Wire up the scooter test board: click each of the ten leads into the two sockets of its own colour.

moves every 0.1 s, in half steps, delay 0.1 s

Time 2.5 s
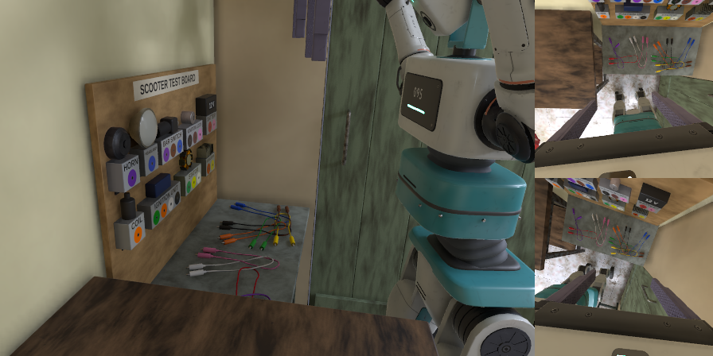C519 R520499536500600500496500600128e585465555 L526510443500600500496500600128e572461386

B490500576
B490499577
B489499575
B490499571
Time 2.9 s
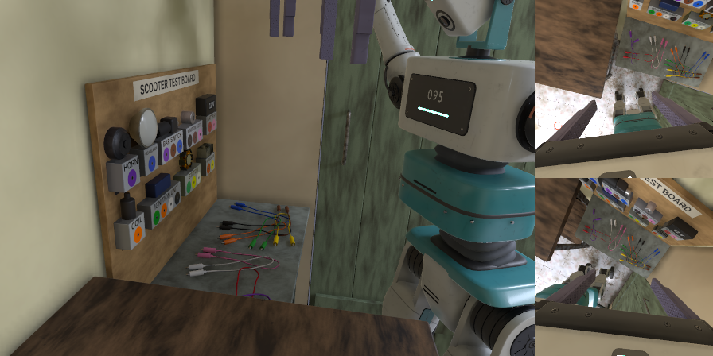C519 R508499512500600500472500596128e567465545 L536509422500600500472500596128e594461378

B491499565
B492500559
B493500550
B495500541
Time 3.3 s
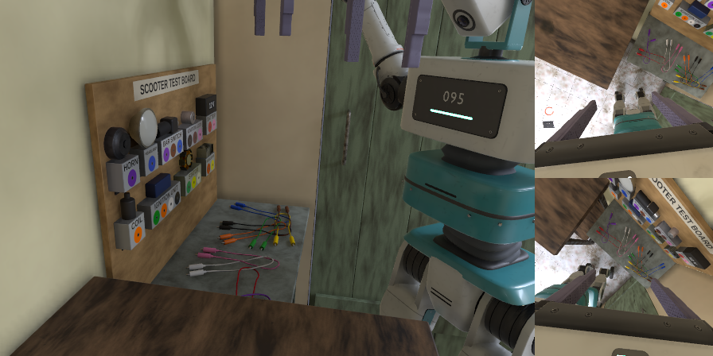C519 R503499491500600500455500589128e555465535 L547509408500600500455500589128e613461376

R501500503 L499500502 B496500530
B497500519
hold
R500500504 L499500502
